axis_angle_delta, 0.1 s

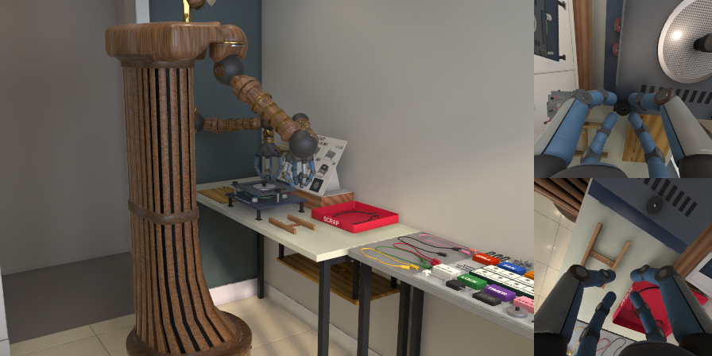R 450 -265 188, 0 0 -100, 94 -35 0, 43, tips 0 -32 179, 32 0 179, 0 31 179, -32 0 179. L 570 117 138, -1 -1 -100, -70 -72 1, 37, tips 0 28 179, 29 0 179, 0 -29 179, -28 0 179. Base. Camera -1232 -2185 789, 60 77 -22, 79 -61 0

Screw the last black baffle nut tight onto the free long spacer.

right position: 0.0 0.0 0.0; gripper: 4.4; thumb: 0.0 0.1 0.0; index: 0.0 0.0 0.0; middle: 0.0 0.0 0.0; ring: 0.0 0.0 0.0
left position: 0.1 0.0 0.1; rotation: 0.08 -0.35 0.93 1.8; gripper: 1.9; thumb: 0.0 -0.7 0.0; index: -0.7 0.0 0.0; middle: 0.0 0.7 0.0; ring: 0.7 0.0 -0.1
base: 0.0 0.0 0.0
